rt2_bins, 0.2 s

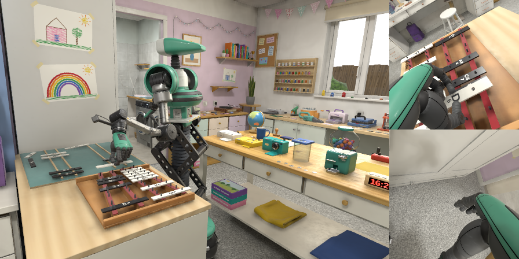R 316 -242 64, -24 -14 -96, 97 1 -24, 96, tips 15 -12 123, 21 106 124, 4 106 125, -13 107 122, -28 104 102. L 19 678 81, 14 19 -97, 81 -58 1, 8, tips 18 -30 107, 18 -61 108, 7 -45 63, -10 -43 56, -22 -42 51. Base. Camera -570 1511 442, 28 -94 -20, -96 -29 3

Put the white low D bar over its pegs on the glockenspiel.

0 128 128 128 128 128 128 0 128 128 128 128 128 128 128 128 128 128 128 128 128 128 128 92 137 128 128 128 128 255 128 128 128 128 128 128 128 128 128 128 128 128 128 128 128 128 128 128
